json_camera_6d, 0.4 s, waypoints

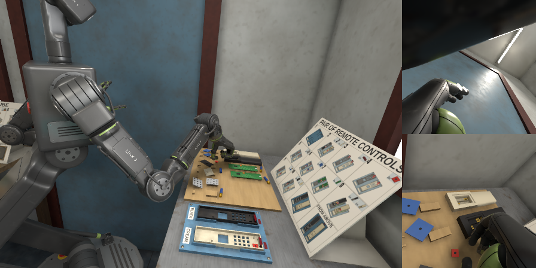R 83 114 918, -12 91 40, 83 -13 54, 10, tips 17 29 106, 18 65 108, 6 44 74, -10 40 66, -22 39 59. L -378 -174 923, 86 -50 13, 43 83 36, 96, tips 15 12 123, 21 -106 124, 4 -106 125, -13 -107 122, -28 -104 102. Base. Camera 435, 8 -94 -33
{"right": {"position": [0.083, 0.114, 0.918], "rotation": [-0.541, -0.396, 0.742, 0.833, -0.128, 0.539], "gripper": 0.010, "thumb": [0.017, 0.029, 0.106], "index": [0.018, 0.065, 0.108], "middle": [0.006, 0.044, 0.074], "ring": [-0.010, 0.040, 0.066], "little": [-0.022, 0.039, 0.059]}, "left": {"position": [-0.378, -0.174, 0.923], "rotation": [0.287, 0.247, -0.926, 0.432, 0.829, 0.355], "gripper": 0.096, "thumb": [0.015, 0.012, 0.123], "index": [0.021, -0.106, 0.124], "middle": [0.004, -0.106, 0.125], "ring": [-0.013, -0.107, 0.122], "little": [-0.028, -0.104, 0.102]}, "base": [0.000, 0.000, 0.000]}

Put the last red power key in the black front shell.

{"right": {"position": [0.072, 0.114, 0.916], "rotation": [0.044, -0.453, 0.890, 0.997, 0.083, -0.007], "gripper": 0.010, "thumb": [0.018, 0.029, 0.106], "index": [0.018, 0.065, 0.108], "middle": [0.006, 0.044, 0.073], "ring": [-0.010, 0.040, 0.066], "little": [-0.022, 0.039, 0.059]}, "left": {"position": [-0.378, -0.174, 0.923], "rotation": [0.290, 0.239, -0.927, 0.423, 0.837, 0.348], "gripper": 0.096, "thumb": [0.015, 0.012, 0.123], "index": [0.021, -0.106, 0.124], "middle": [0.004, -0.106, 0.125], "ring": [-0.013, -0.107, 0.122], "little": [-0.028, -0.104, 0.102]}, "base": [0.000, 0.000, 0.000]}
